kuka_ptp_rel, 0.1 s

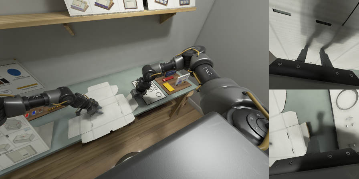R joints 87 40 -113 109 -51 -19 -25, 520 -223 51, 25 19 -95, 1 -98 -19, 0. L joints 86 18 -120 84 -35 8 69, 547 61 18, 0 -42 -91, 100 0 0, 40. Torso joints 777. Base. Head -25 48. Camera 118 -33 651, 61 -28 -74, -42 -91 0

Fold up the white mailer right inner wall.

R: PTP_REL {A1 0.99, A2 -1.00, A3 -0.13, A4 -1.29, A5 -1.84, A6 0.63, A7 0.30}
